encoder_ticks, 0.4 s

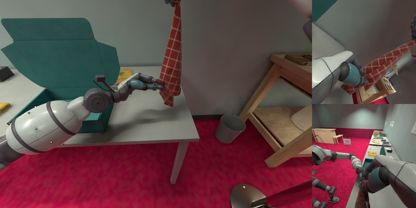R joints 138 32 -70 65 138 -105 -20, 716 -112 485, -50 5 -86, 9 100 0, 0, tips 19 57 150, 31 68 154, 5 67 154. L joints 83 47 -58 117 87 -15 66, 682 -59 202, -21 -98 -7, -98 21 -1, 0, tips 17 -51 154, 25 -67 155, 6 -62 155. Torso joints 333. Base. Head -5 42. Camera 248 -8 489, 74 -7 -67, -9 -100 0
3613,2407,1248,2787,3615,852,1824,0,19,57,150,31,68,154,5,67,154,2988,2584,1389,3376,3041,1878,2801,0,17,-51,154,25,-67,155,6,-62,155,333,0,0,2048,1990,2526

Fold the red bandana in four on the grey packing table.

3614,2406,1248,2787,3615,852,1825,0,24,75,142,30,51,147,6,60,150,3038,2646,1389,3409,3050,1817,2813,0,25,-83,141,29,-44,146,7,-51,149,333,0,0,2048,1989,2525
